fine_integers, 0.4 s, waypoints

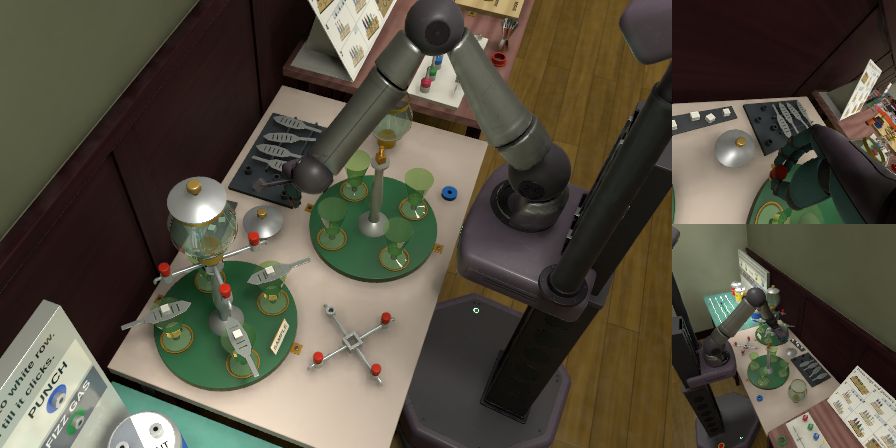R 532 124 164, 1 0 -100, 67 -74 0, 13, tips 15 31 124, 23 60 125, 6 59 125, -10 43 56, -22 42 51. Base. Camera 53 916 1335, 25 -53 -81, -89 -45 2
53223,12362,16354,29305,11301,157,1333,1536,3143,12397,2334,6023,12482,633,5928,12536,-1026,4283,5572,-2193,4184,5073,0,0,0

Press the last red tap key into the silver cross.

41509,19424,15349,30471,7741,-9,0,1621,4155,12101,2243,5530,12315,604,5397,12311,-1056,4325,5559,-2132,4115,5116,-2,1,0
